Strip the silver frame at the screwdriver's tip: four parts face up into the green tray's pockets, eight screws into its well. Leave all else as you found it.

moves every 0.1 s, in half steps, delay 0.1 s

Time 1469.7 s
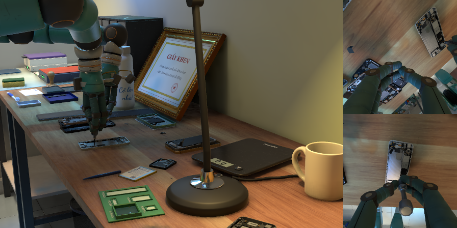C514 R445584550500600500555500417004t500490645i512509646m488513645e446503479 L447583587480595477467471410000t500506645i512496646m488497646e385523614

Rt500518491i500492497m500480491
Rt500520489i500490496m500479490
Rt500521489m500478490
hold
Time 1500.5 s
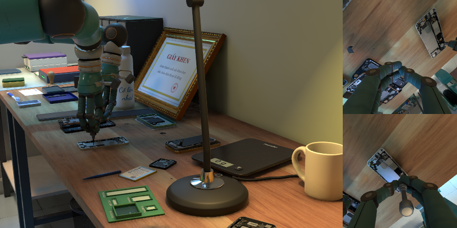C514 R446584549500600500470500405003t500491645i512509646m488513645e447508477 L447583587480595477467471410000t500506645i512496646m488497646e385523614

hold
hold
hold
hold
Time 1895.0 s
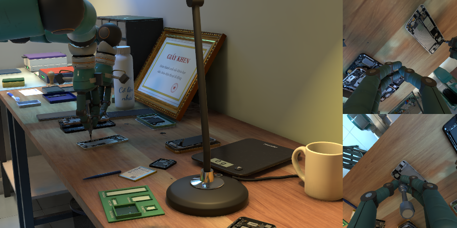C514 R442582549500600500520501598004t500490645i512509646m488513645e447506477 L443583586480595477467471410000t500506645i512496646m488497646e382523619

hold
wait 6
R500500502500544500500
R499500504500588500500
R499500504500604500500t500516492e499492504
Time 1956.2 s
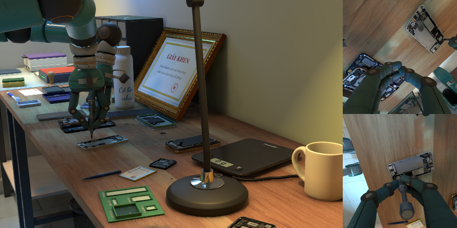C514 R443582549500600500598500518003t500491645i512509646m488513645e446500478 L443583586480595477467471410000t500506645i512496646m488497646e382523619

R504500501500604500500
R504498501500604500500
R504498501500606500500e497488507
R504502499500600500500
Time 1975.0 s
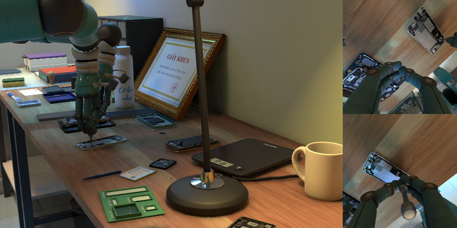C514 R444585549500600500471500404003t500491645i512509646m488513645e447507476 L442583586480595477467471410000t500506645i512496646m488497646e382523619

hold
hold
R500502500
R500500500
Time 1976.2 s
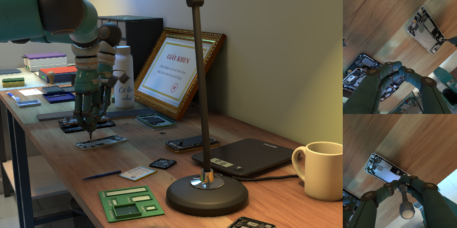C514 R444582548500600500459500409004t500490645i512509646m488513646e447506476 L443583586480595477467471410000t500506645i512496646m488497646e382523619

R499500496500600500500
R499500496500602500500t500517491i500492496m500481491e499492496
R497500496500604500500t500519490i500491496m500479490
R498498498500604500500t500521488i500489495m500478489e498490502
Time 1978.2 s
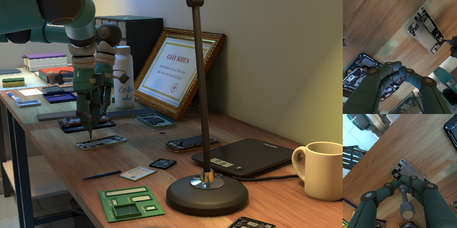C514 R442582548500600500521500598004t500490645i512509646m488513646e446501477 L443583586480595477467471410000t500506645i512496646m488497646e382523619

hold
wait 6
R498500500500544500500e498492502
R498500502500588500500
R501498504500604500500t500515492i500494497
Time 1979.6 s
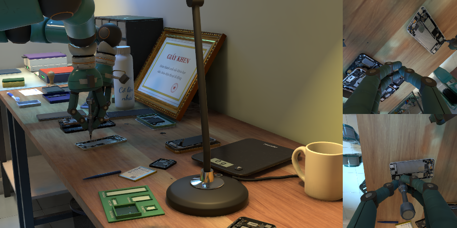C514 R442582549500600500589500546003t500491645i512509646m488513646e446499479 L443583586480595477467471410000t500506645i512496646m488497646e382523619

R502500502500606500500
R502500502502604500500e497488507
R504500499500606500500
R504498499500606500500
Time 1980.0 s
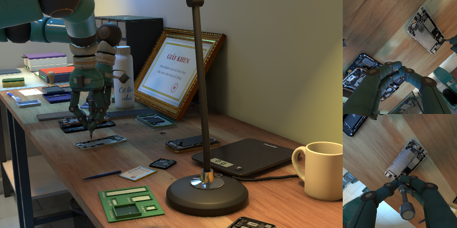C514 R443582549500600500596500471003t500491645i512509646m488513646e445497479 L443583586480595477467471410000t500506645i512496646m488497646e382523619

R504500499500598500500e497488507
R502506500500562500500
R500508500
R500512498500504500500t500518491i500492497m500479490
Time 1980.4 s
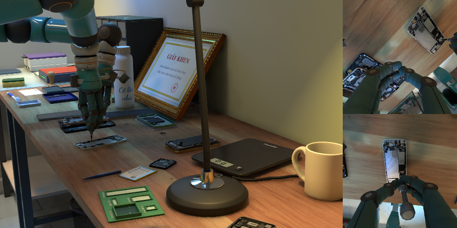C514 R443583549500600500557500418003t500491645i512509646m488513646e445496480 L443583586480595477467471410000t500506645i512496646m488497646e382523619

R500510498t500514493i500495498m500482492
R500506500
R500504500
R500504500
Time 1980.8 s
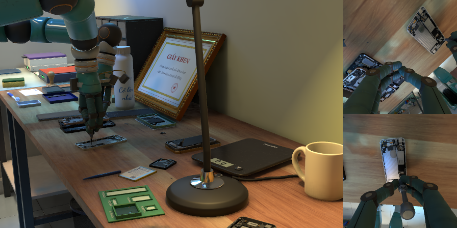C514 R443584549500600500557500418004t500490645i512509646m488513646e445497480 L443583586480595477467471410000t500506645i512496646m488497646e382523619

R500504500
hold
hold
hold
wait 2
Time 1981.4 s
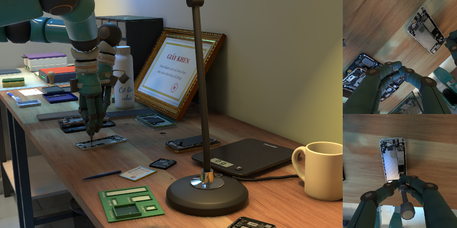C514 R443585549500600500557500418004t500490645i512509646m488513646e445497481 L442583586480595477467471410000t500506645i512496646m488497646e382523619

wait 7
R500500500
R500496500
R500492500
hold
hold
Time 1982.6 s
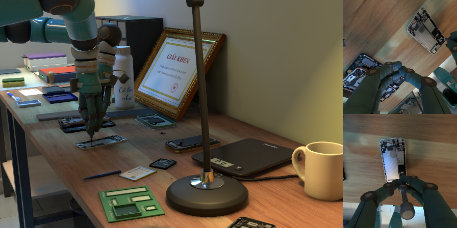C514 R443584549500600500557500418004t500490645i512509646m488513646e445496480 L443583586480595477467471410000t500506645i512496646m488497646e382523619

R498498500
hold
R498500500
R500504500
R500506500
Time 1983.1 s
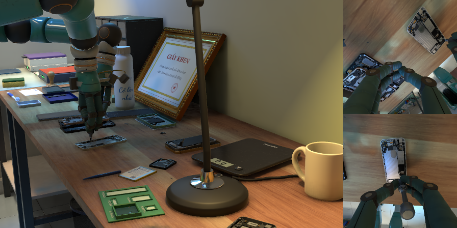C514 R443584549500600500557500418004t500490645i512509646m488513646e445496480 L443583586480595477467471410000t500506645i512496646m488497646e382523619

hold
R500504500
hold
hold
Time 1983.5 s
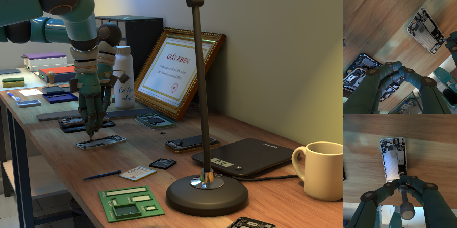C514 R443585549500600500557500418004t500490645i512509646m488513646e445497480 L443583586480595477467471410000t500506645i512496646m488497646e382523619

Rt500516492i500493497m500481491
Rt500514493i500495498m500482492
Rt500516492i500494497m500481491
Rt500518491i500492497m500479490
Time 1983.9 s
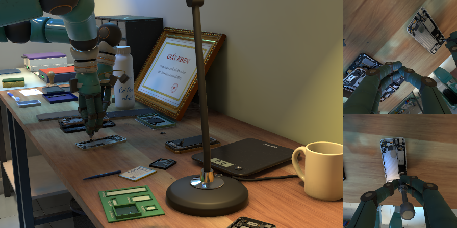C514 R443585549500600500557500418004t500490645i512509646m488513646e445497480 L442583586480595477467471410000t500506645i512496646m488497646e382523619

Rt500520489i500490496m500478489
Rt500521489m500477489
hold
R500502500t500518491i500492497m500479490
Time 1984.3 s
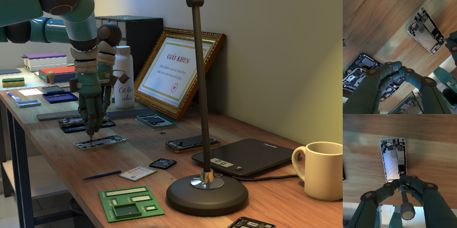C514 R443585549500600500557500418003t500491645i512509646m488513646e445497480 L442583586480595477467471410000t500506645i512496646m488497646e382523619

Rt500520489i500490496m500477489
hold
hold
R500500500
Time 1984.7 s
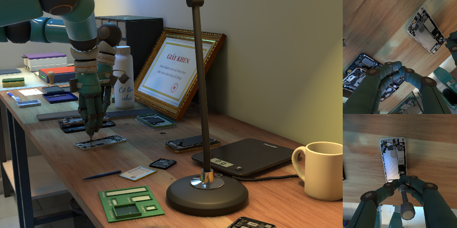C514 R443585549500600500557500418003t500491645i512509646m488513646e445497480 L442583586480595477467471410000t500506645i512496646m488497646e382523619

R500498500
Ri500491496m500478489
R500498500t500514493i500496498m500482491
R500500500
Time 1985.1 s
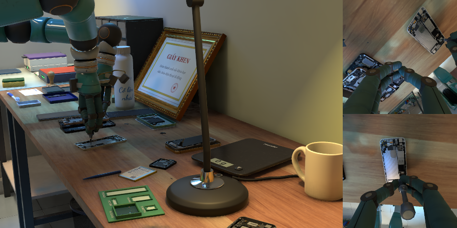C514 R443584549500600500557500418004t500490645i512509646m488513646e445497480 L443583586480595477467471410000t500506645i512496646m488497646e382523619

R500502500
R500504500i500495498m500482492
hold
Rt500515493
Rt500517491i500493497m500480490
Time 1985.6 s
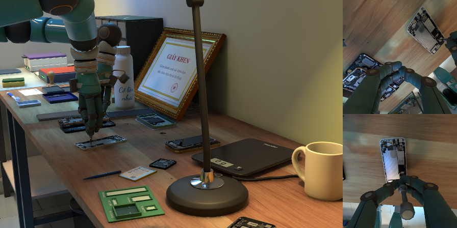C514 R443585549500600500557500418004t500490645i512509646m488513645e445497480 L442583586480595477467471410000t500506645i512496646m488497646e382523619

Rt500519490i500491496m500478489
Rt500520489i500490496m500477489
hold
hold
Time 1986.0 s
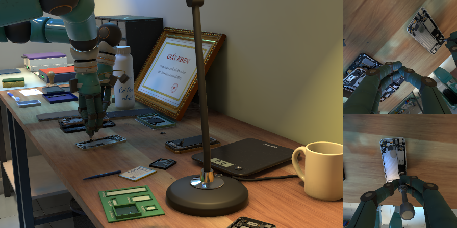C514 R443585549500600500557500418003t500491645i512509646m488513645e445497480 L442583586480595477467471410000t500506645i512496646m488497646e382523619

hold
hold
hold
hold
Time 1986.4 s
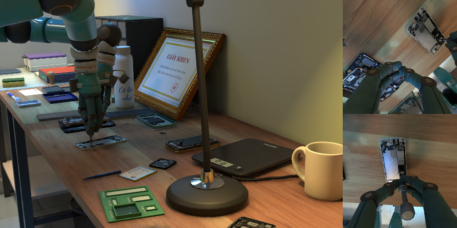C514 R443585549500600500557500418003t500491645i512509646m488513645e445497480 L442583586480595477467471410000t500506645i512496646m488497646e382523619

hold
hold
hold
R500500500
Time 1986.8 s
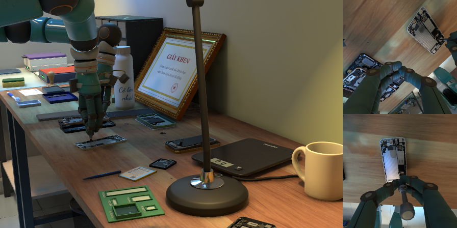C514 R443585549500600500557500418003t500491645i512509646m488513645e445497480 L442583586480595477467471410000t500506645i512496646m488497646e382523619

R500498500
Rt500518491i500492497m500479490
Rt500514494i500496499m500482492
R500500500
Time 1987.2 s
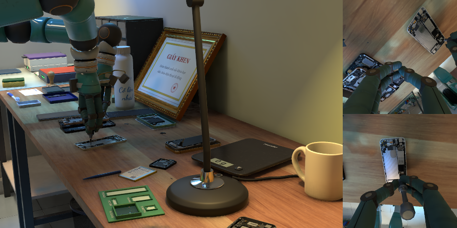C514 R443585549500600499557500418003t500491645i512509646m488513645e445497480 L443583586480595477467471410000t500506645i512496646m488497646e382523619

R500502500i500495498
R500504500
R500506500
Rt500516492
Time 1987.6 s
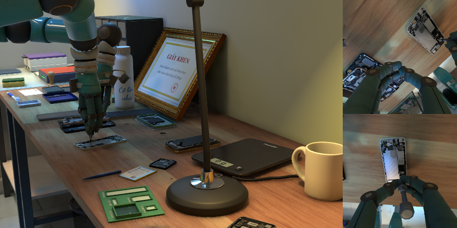C514 R443585549500600500557500418004t500490645i512509646m488513645e445497480 L442583586480595477467471410000t500506645i512496646m488497646e382523619

Rt500518491i500493497m500480491
Rt500520489i500491496m500478489
Rt500521489i500490496
hold
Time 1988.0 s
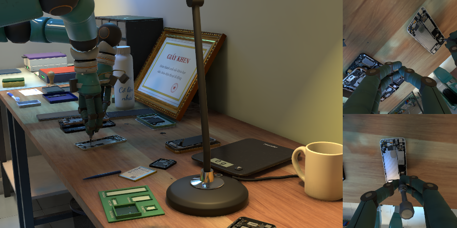C514 R443585549500600500557500418003t500491645i512509646m488513645e445497480 L442583586480595477467471410000t500506645i512496646m488497646e382523619

hold
hold
hold
hold
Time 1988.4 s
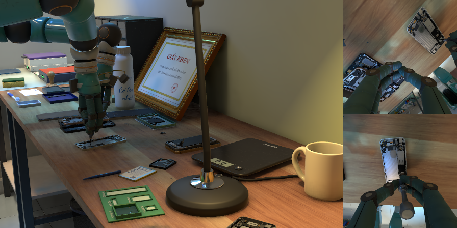C514 R443585549500600500557500418003t500491645i512509646m488513645e445497480 L442583586480595477467471410000t500506645i512496646m488497646e382523619

hold
hold
hold
hold
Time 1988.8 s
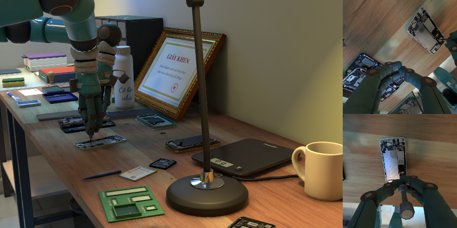C514 R443585549500600500557500418003t500491645i512509646m488513645e445497480 L442583586480595477467471410000t500506645i512496646m488497646e382523619

hold
R498504500500470500500
R496504501500440500500
R496504501500416500500e502506498
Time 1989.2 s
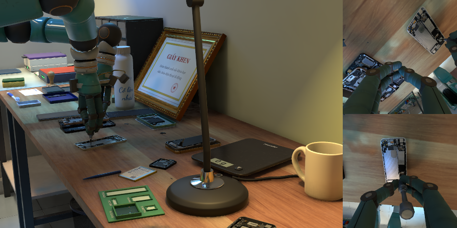C514 R443585549500600500563500422003t500491645i512509646m488513645e445497480 L442583586480595477467471410000t500506645i512496646m488497646e382523619

R496504501500402500500
R496504499500396500500
R498504498498396500500e502508498
R498504498498396500500
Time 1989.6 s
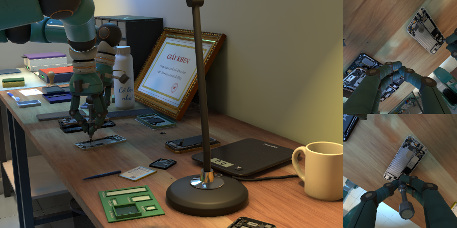C514 R442585549500600500598500478003t500491645i512509646m488513645e446499480 L442583586480595477467471410000t500506645i512496646m488497646e382523619

R497504496500396500500
R497502496500396500500e503508491
R499502496498404500500
R499502496498440500500
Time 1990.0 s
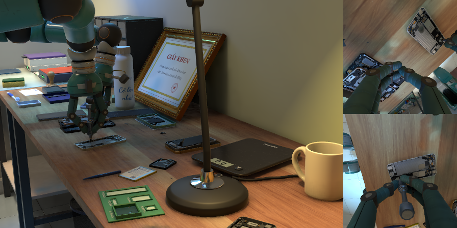C514 R442585549500600500581500559003t500491645i512509646m488513645e446501479 L442583586480595477467471410000t500506645i512496646m488497646e382523619

R500502498500476500500
hold
hold
hold
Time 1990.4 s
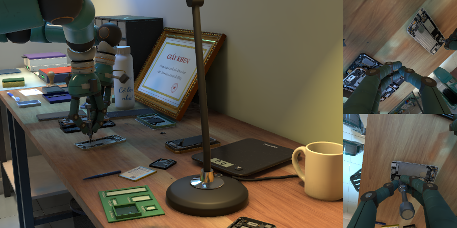C514 R441585548500600500568500573003t500491645i512509646m488513645e446501478 L442583586480595477467471410000t500506645i512496646m488497646e382523619

hold
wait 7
R500498500
R500494500
R500494500t500518490i500492496m500479490
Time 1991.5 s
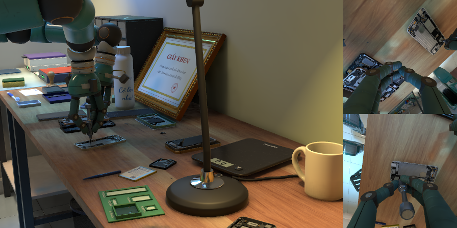C514 R441585548500600500568500573003t500491645i512509646m488513645e446501478 L443583586480595477467471410000t500506645i512496646m488497646e382523619

Rt500514493i500496498m500482492
R500498500
Ri500495498
R502500500
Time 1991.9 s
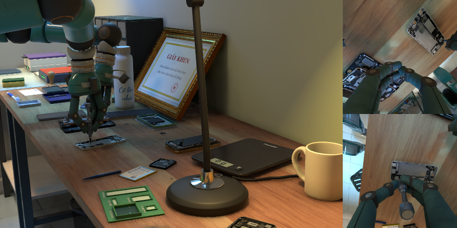C514 R441584548500600500568500573004t500490645i512509646m488513645e446501478 L443583586480595477467471410000t500506645i512496646m488497646e382523619

R500502500
R500504498
R500506500
R500504500
R500504500
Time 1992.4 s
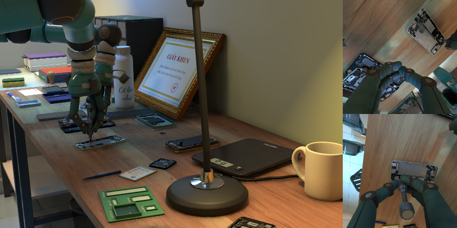C514 R442585548500600500568500573004t500490645i512509646m488513645e446501478 L443583586480595477467471410000t500506645i512496646m488497646e382523619

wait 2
Rt500517492i500493497m500481491
Rt500519490i500491496m500479490
Rt500521489i500490496m500478489
hold
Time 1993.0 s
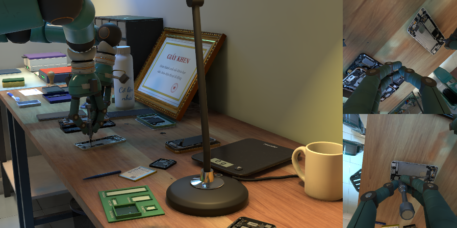C514 R442585548500600500568500573003t500490645i512509646m488513645e446501478 L442583586480595477467471410000t500506645i512496646m488497646e382523619

hold
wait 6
R500498500
R500492500
Rt500518491i500492497m500479491
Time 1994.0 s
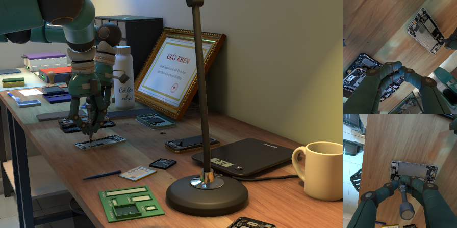C514 R442585548500600500568500573003t500491645i512509646m488513645e446501478 L442583586480595477467471410000t500506645i512496646m488497646e382523619

Rt500514493i500496498m500483492
R498500498
R496500499
Ri500495498e498492502
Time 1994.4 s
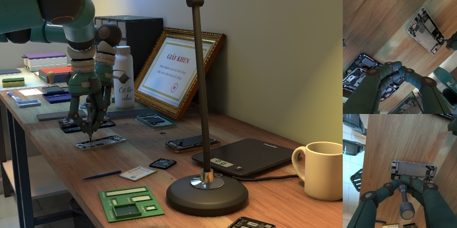C514 R441584548500600500568500573004t500490645i512509646m488513646e446501478 L443583586480595477467471410000t500506645i512496646m488497646e382523619

R500502500
R500504500
R500506500
R500504500
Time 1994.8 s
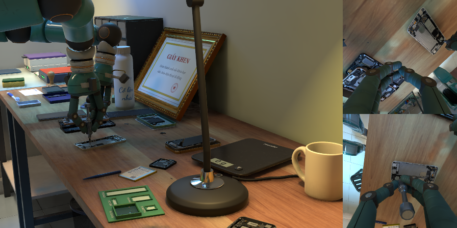C514 R441585548500600500568500573004t500490645i512509646m488513645e446500478 L443583586480595477467471410000t500506645i512496646m488497646e382523619

R500504500
hold
Rt500516492i500493497m500481491
Rt500519490i500491496m500479490
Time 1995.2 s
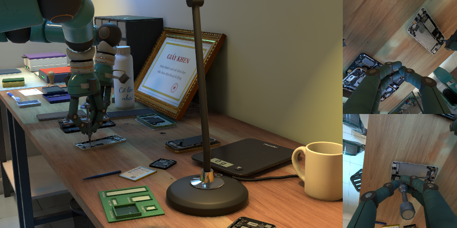C514 R441585548500600500568500573004t500490645i512509646m488513645e446500478 L442583586480595477467471410000t500506645i512496646m488497646e382523619

Rt500521489i500490496m500478489
hold
hold
hold
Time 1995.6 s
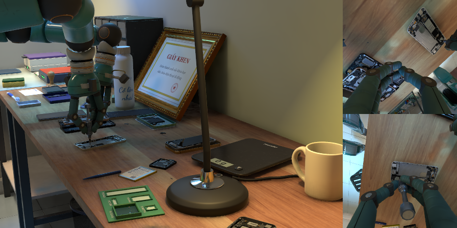C514 R441585548500600500568500573003t500491645i512509646m488513645e446500478 L442583586480595477467471410000t500506645i512496646m488497646e382523619

hold
hold
hold
hold
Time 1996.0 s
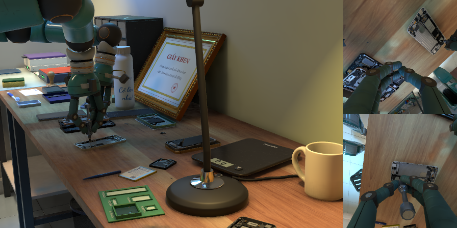C514 R441585548500600500568500573003t500491645i512509646m488513645e446500478 L442583586480595477467471410000t500506645i512496646m488497646e382523619

hold
hold
hold
R500498498
R500494498
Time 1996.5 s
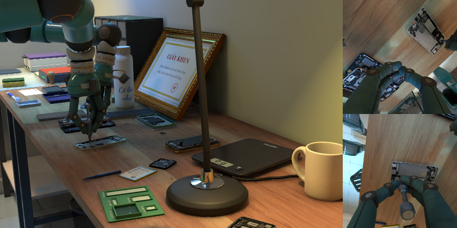C514 R441585548500600500568500573003t500491645i512509646m488513645e446500478 L442583586480595477467471410000t500506645i512496646m488497646e382523619

Rt500518490i500492497m500479490
Rt500514493i500496498m500482492
hold
R502500500
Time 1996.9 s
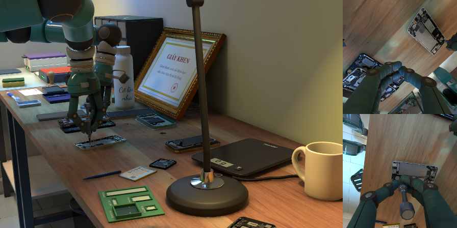C514 R441584548500600500568500573004t500490645i512509646m488513645e446500478 L443583586480595477467471410000t500506645i512496646m488497646e382523619

hold
R500502500
R500504500
R500506500
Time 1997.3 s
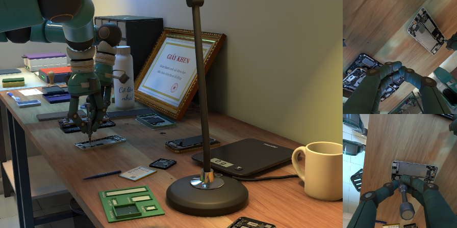C514 R441584548500600500568500573004t500490645i512509646m488513645e446500478 L443583586480595477467471410000t500506645i512496646m488497646e382523619

hold
R500504500
hold
Rt500515493i500494499
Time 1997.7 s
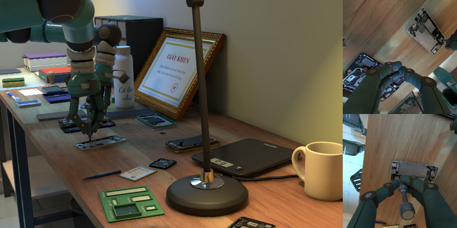C514 R441585548500600500568500573004t500490645i512509646m488513645e446501478 L442583586480595477467471410000t500506645i512496646m488497646e382523619

Rt500518491i500492497m500480491
Rt500520490i500491497m500478490
Rt500521489i500490496m500478489
hold
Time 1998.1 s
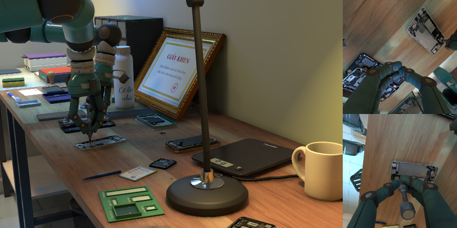C514 R441585548500600500568500573003t500491645i512509646m488513645e446501478 L442583586480595477467471410000t500506645i512496646m488497646e382523619

hold
hold
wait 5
R500500498
R500498498
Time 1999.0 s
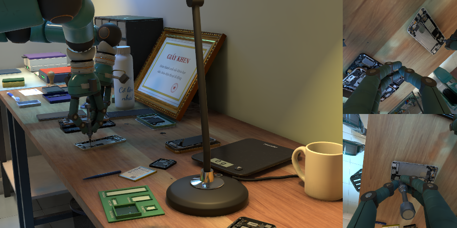C514 R441585548500600500568500573003t500491645i512509646m488513645e446501478 L442583586480595477467471410000t500506645i512496646m488497646e382523619

R500498500
Rt500515493i500495498m500482492
Rt500514493
R500502500
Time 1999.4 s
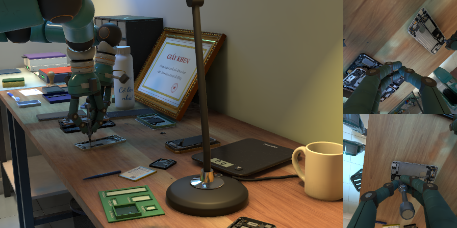C514 R441584548500600500568500573004t500490645i512509646m488513645e446500478 L443583586480595477467471410000t500506645i512496646m488497646e382523619

R500504500i500495498
hold
R500504500
hold
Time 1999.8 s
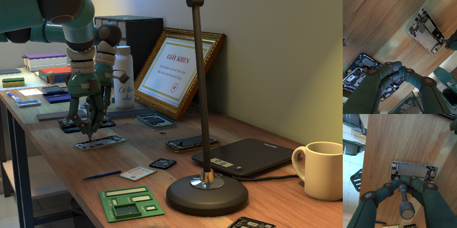C514 R441585548500600500568500573004t500490645i512509646m488513645e446501478 L442583586480595477467471410000t500506645i512496646m488497646e382523619

Rt500516492i500494498
Rt500518491i500492497m500480491
Rt500520489i500491496m500479490
Rt500521489i500490496m500478490
